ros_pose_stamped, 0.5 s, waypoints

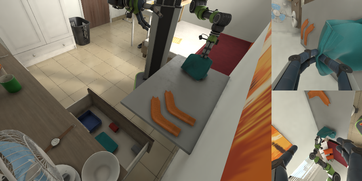R 566 -152 1229, 11 81 -57, -56 -42 -71, 105, tips 0 -61 146, 12 60 147, -12 60 147. L 511 221 1027, 69 -34 -64, -57 29 -77, 1, tips 0 13 143, 12 -5 146, -12 -6 146. Base. Camera 1318 -201 1487, -68 -1 -73, -8 99 7
right_pose: {position: {x: 0.5659, y: -0.1523, z: 1.2293}, orientation: {x: -0.838, y: 0.289, z: 0.089, w: 0.455}}
right_gripper: {position: 0.1045}
right_thumb: {thumb_x: 0.0000, thumb_y: -0.0614, thumb_z: 0.1456}
right_index: {index_x: 0.0115, index_y: 0.0604, index_z: 0.1469}
right_middle: {middle_x: -0.0115, middle_y: 0.0601, middle_z: 0.1468}
left_pose: {position: {x: 0.5108, y: 0.2209, z: 1.0267}, orientation: {x: -0.473, y: 0.772, z: -0.360, w: 0.224}}
left_gripper: {position: 0.0015}
left_thumb: {thumb_x: 0.0000, thumb_y: 0.0130, thumb_z: 0.1426}
left_index: {index_x: 0.0115, index_y: -0.0049, index_z: 0.1460}
left_middle: {middle_x: -0.0115, middle_y: -0.0063, middle_z: 0.1459}
base: {forward: 0.0000, left: 0.0000, turn_left: 0.000}

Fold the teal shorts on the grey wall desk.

right_pose: {position: {x: 0.5653, y: -0.1522, z: 1.2296}, orientation: {x: -0.838, y: 0.288, z: 0.089, w: 0.455}}
right_gripper: {position: 0.1051}
right_thumb: {thumb_x: 0.0000, thumb_y: -0.0616, thumb_z: 0.1455}
right_index: {index_x: 0.0115, index_y: 0.0607, index_z: 0.1469}
right_middle: {middle_x: -0.0115, middle_y: 0.0605, middle_z: 0.1467}
left_pose: {position: {x: 0.5221, y: 0.2143, z: 1.0159}, orientation: {x: -0.479, y: 0.780, z: -0.343, w: 0.212}}
left_gripper: {position: 0.0004}
left_thumb: {thumb_x: 0.0000, thumb_y: -0.0030, thumb_z: 0.1356}
left_index: {index_x: 0.0115, index_y: 0.0105, index_z: 0.1383}
left_middle: {middle_x: -0.0115, middle_y: 0.0085, middle_z: 0.1383}
base: {forward: 0.0001, left: -0.0001, turn_left: 0.000}
